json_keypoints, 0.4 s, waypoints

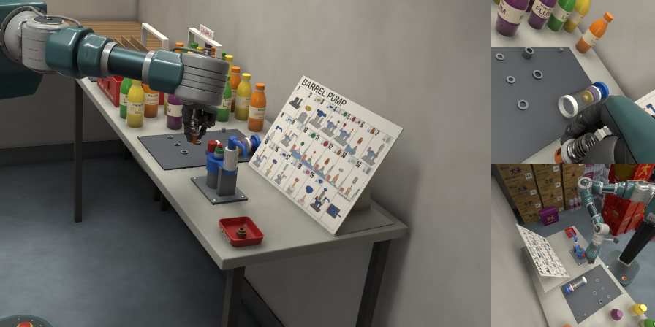R 496 -162 109, 0 0 -100, 97 24 0, 17, tips 15 28 124, 24 59 126, 6 60 125, -10 41 59, -21 40 54. Base. Camera -603 -1378 763, 67 62 -40, 71 -70 11
{"arm": {"points": [495.2, -162.1, 228.8, 477.7, -166.6, 108.8, 513.4, -157.8, 108.9], "thumb": [15.0, 27.8, 124.1], "index": [23.9, 59.1, 125.7], "middle": [6.3, 60.1, 125.0], "ring": [-9.9, 41.1, 58.9], "little": [-21.4, 40.4, 53.6]}, "base": [0.0, 0.0, 0.000]}

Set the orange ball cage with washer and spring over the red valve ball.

{"arm": {"points": [478.6, -233.7, 278.9, 467.9, -236.5, 158.9, 488.7, -231.4, 158.9], "thumb": [16.0, 39.8, 121.1], "index": [22.8, 52.1, 123.7], "middle": [6.3, 56.1, 123.0], "ring": [-9.9, 41.7, 56.9], "little": [-21.4, 41.4, 51.6]}, "base": [-0.1, 0.0, 0.000]}
